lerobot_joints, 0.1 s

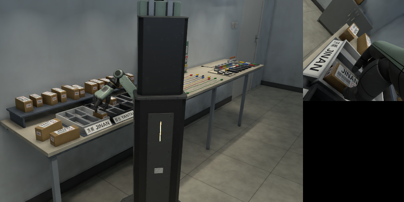R joints -33 -3 120 48 -105 -84, 288 317 6, 9 24 -97, -66 74 13, 28, tips 20 23 149, 19 87 150, 8 54 76, -14 51 68. Torso joints 673. Base. Camera -1389 237 666, 93 -14 -34, -14 -99 3
{"j1.pos": -32.8, "j2.pos": -3.1, "j3.pos": 120.3, "j4.pos": 47.7, "j5.pos": -104.6, "j6.pos": -84.3, "grip.pos": 25, "thumb_x.pos": 19.7, "thumb_y.pos": 23.0, "thumb_z.pos": 148.6, "index_x.pos": 19.4, "index_y.pos": 87.2, "index_z.pos": 150.0, "middle_x.pos": 8.4, "middle_y.pos": 53.9, "middle_z.pos": 76.0, "ring_x.pos": -13.5, "ring_y.pos": 51.2, "ring_z.pos": 67.8, "t1.pos": 672.6, "forward.pos": 0.0, "left.pos": 0.0, "turn_left.pos": 0.0}

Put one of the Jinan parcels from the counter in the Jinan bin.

{"j1.pos": -35.4, "j2.pos": -4.1, "j3.pos": 124.6, "j4.pos": 45.7, "j5.pos": -102.9, "j6.pos": -77.1, "grip.pos": 31, "thumb_x.pos": 19.7, "thumb_y.pos": 17.0, "thumb_z.pos": 148.6, "index_x.pos": 19.4, "index_y.pos": 94.2, "index_z.pos": 150.0, "middle_x.pos": 8.4, "middle_y.pos": 52.9, "middle_z.pos": 80.0, "ring_x.pos": -13.6, "ring_y.pos": 50.2, "ring_z.pos": 70.7, "t1.pos": 672.6, "forward.pos": -0.3, "left.pos": 0.0, "turn_left.pos": 0.0}
